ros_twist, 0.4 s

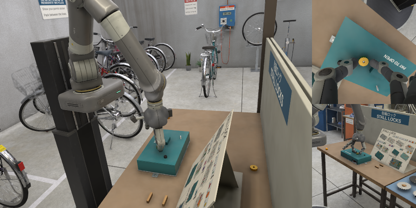R 457 -54 85, -4 5 -100, -61 79 7, 27, tips 0 -26 176, 30 124 157, 0 24 178, -30 124 157. Base. Camera 874 -759 599, -47 80 -38, 88 47 -10

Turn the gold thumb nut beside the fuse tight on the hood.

twist: {linear: {x: 0.001, y: 0.001, z: 0.001}, angular: {x: 0.01, y: 0.00, z: 0.01}}
gripper: {position: 0.022}
thumb: {thumb_x: 0.000, thumb_y: 0.012, thumb_z: 0.001}
index: {index_x: 0.000, index_y: 0.000, index_z: 0.000}
middle: {middle_x: 0.000, middle_y: -0.010, middle_z: 0.000}
ring: {ring_x: 0.000, ring_y: 0.000, ring_z: 0.000}
cmd_vel: {linear: {x: 0.000, y: 0.000}, angular: {z: 0.000}}
